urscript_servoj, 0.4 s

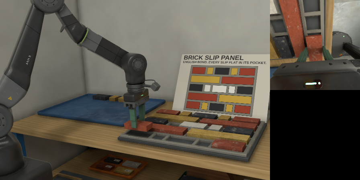R joints 36 37 87 0 56 -126, 418 -342 67, 0 0 -100, -100 0 0, 50. Torso joints 429. Base. Camera -540 -918 440, 83 51 -22, 51 -86 -6
servoj([0.6290, 0.6429, 1.5188, -0.0011, 0.9767, -2.1945])
rq_move(140)
set_torso([0.429])
set_base([0.000, 0.000, 0.0000])

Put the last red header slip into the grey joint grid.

servoj([0.6305, 0.6794, 1.5354, -0.0012, 0.9237, -2.1958])
rq_move(163)
